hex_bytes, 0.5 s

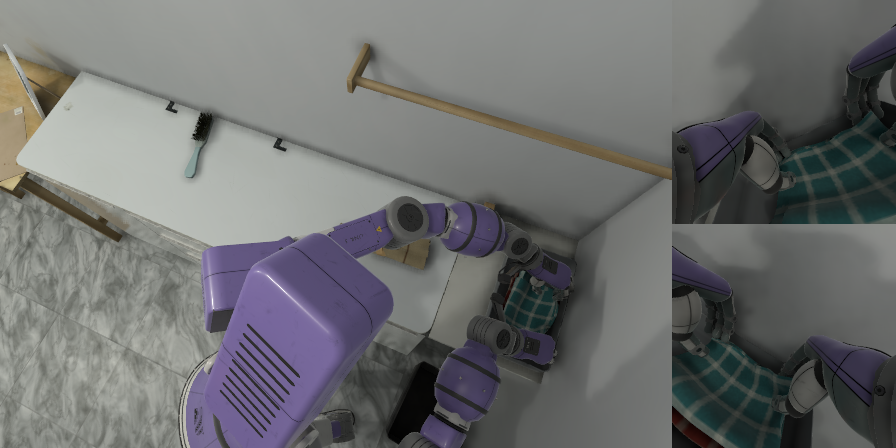R 385 1114 108, 21 97 9, 93 -17 -31, 23, tips 15 28 124, 21 66 126, 4 66 125, -12 66 122. L 443 1115 228, 17 96 -22, -92 24 31, 24, tips 15 -27 124, 21 -66 126, 4 -66 125, -13 -66 122. Base. Camera 1965, -8 93 36, 100 8 0

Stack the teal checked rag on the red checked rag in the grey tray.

80487A7B6800800800C1180080080080080080080080080080080080080E78F7C8800800800C0D800800800800800800800800800800800800800800800
